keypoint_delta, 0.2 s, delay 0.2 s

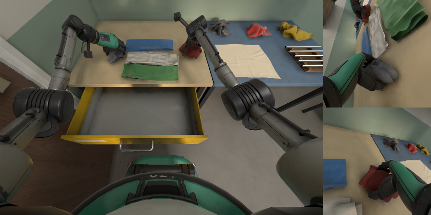R 157 402 602, -16 96 21, 64 -6 77, 71, tips 15 4 125, 21 90 125, 4 90 125, -12 91 122, -27 88 109. L -263 404 565, -14 90 41, -96 -2 -29, 63, tips 15 -12 125, 20 -91 125, 4 -89 125, -13 -88 122, -28 -90 109. Base. Head 0 50. Camera 1201, 0 88 47, 100 0 0

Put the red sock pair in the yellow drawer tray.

R500500500510499513489501488t501513500i500492501m500496500r500493500l499497500 L500502500507500503489501498t500497500i501508500m500507500r500509500l500509500 B500500500
